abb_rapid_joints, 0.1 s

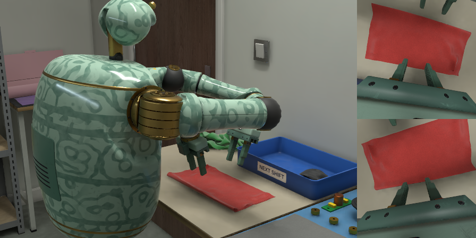R joints 92 8 -102 117 -149 104 77, 366 24 883, 25 3 -97, 4 -100 -2, 45. L joints 96 -1 -110 47 -95 108 -168, 518 20 881, -39 -2 -92, -5 100 -1, 45. Torso joints 295. Base. Camera -488 -1200 1491, 52 81 -28, 84 -54 -2
T_ROB_R: MoveAbsJ [92.0,8.2,-101.6,117.2,-148.9,104.1,77.2], vmax, fine, tool0;
T_ROB_R: g_MoveTo 44.7;
T_ROB_L: MoveAbsJ [96.1,-1.3,-109.8,46.6,-95.4,107.8,-167.9], vmax, fine, tool0;
T_ROB_L: g_MoveTo 45.2;
Set_torso [295.2];
Set_base [0.0,0.0,0.0];

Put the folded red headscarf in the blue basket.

T_ROB_R: MoveAbsJ [91.7,8.5,-103.9,117.3,-149.8,101.9,79.0], vmax, fine, tool0;
T_ROB_L: MoveAbsJ [95.0,-1.8,-110.2,45.7,-96.1,106.2,-167.4], vmax, fine, tool0;
Set_torso [294.1];
Set_base [0.1,-0.1,0.0];
